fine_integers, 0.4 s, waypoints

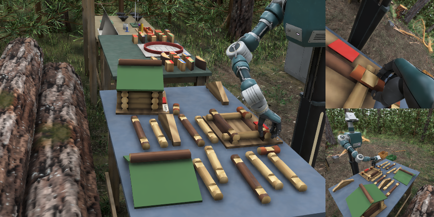R 263 199 46, 0 -1 -100, -100 -2 0, 28, tips 16 24 124, 22 67 126, 4 68 126, -13 60 122, -28 62 110. Base. Camera 1070 1497 789, -22 -89 -41, -97 23 4
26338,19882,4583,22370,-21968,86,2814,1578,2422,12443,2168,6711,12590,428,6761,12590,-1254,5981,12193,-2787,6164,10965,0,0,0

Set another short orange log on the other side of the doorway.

26315,19839,4554,22364,-21968,97,3326,1563,2114,12463,2187,7021,12600,426,7063,12592,-1255,6328,12194,-2788,6512,10966,2,-2,-5
